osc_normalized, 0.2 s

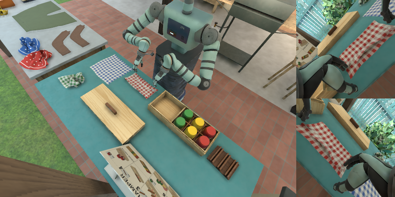R 403 -104 842, -15 0 -99, 99 -1 -15, 52, tips 12 7 105, 18 72 106, 3 72 105. L 406 101 842, -14 0 -99, -99 1 14, 52, tips 12 -7 105, 18 -72 106, 3 -72 105. Base. Camera 999 469 1646, -45 -33 -83, -67 74 7

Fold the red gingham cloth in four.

[0.072, -0.008, -0.016, -0.002, -0.019, 0.000, -0.12, 0.000, 0.026, 0.000, 0.000, -0.026, 0.000, 0.000, -0.032, 0.000, 0.075, 0.002, -0.016, -0.003, -0.019, 0.000, -0.12, 0.000, -0.026, 0.000, 0.000, 0.026, 0.000, 0.000, 0.032, 0.000, 0.000, 0.000, 0.000]
